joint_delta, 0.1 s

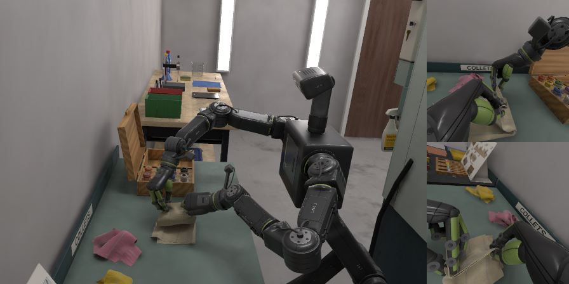R joints 99 12 -108 73 -70 39 -162, 548 90 94, -21 19 -96, 73 68 -3, 0, tips 16 39 126, 26 49 125, 7 52 126, -10 43 56, -22 42 51. L joints 61 63 -74 132 -152 44 -72, 458 101 111, 20 -69 -69, -98 -14 -14, 0, tips 15 -38 125, 26 -49 125, 6 -51 125, -10 -43 56, -22 -42 51. Torso joints 397. Base. Camera 484 1286 792, -7 -93 -35, -100 5 7

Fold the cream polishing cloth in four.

R493483498487494499495500t503537482i493484492m497483490r500500500l500500500 L483517500491498458501500t504465483i492516492m498515491r500500500l500500500 B500500500
